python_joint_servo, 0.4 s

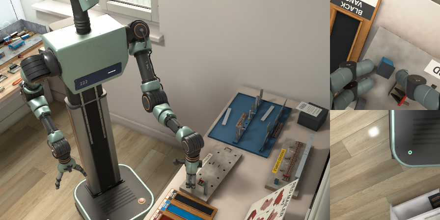R joints -49 1 107 0 -58 -90, 100 -241 670, 0 0 -100, -1 100 0, 126, tips 0 -75 146, 12 74 147, -12 74 147. L joints 33 -9 61 -6 -94 -41, 588 158 841, 1 -2 -100, -71 71 -2, 25, tips 0 21 145, 12 -21 146, -12 -20 146. Torso joints 782. Base. Camera 1419 -509 2139, -64 42 -64, 57 82 -4
right.servo_j([-0.853, 0.010, 1.862, 0.005, -1.012, -1.575])
right.gripper.move(0.126)
right.move_thumb(0.000, -0.075, 0.146)
right.move_index(0.012, 0.074, 0.147)
right.move_middle(-0.012, 0.074, 0.147)
left.servo_j([0.580, -0.151, 1.059, -0.107, -1.632, -0.708])
left.gripper.move(0.025)
left.move_thumb(0.000, 0.021, 0.145)
left.move_index(0.012, -0.021, 0.146)
left.move_middle(-0.012, -0.020, 0.146)
torso.move(0.782)
base.move(0.000, 0.000, 0.000)

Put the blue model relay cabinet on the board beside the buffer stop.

right.servo_j([-0.852, 0.010, 1.862, 0.005, -1.012, -1.575])
left.servo_j([0.757, -0.210, 0.767, -0.222, -1.629, -0.633])
left.gripper.move(0.026)
left.move_index(0.012, -0.020, 0.146)
left.move_middle(-0.012, -0.021, 0.147)
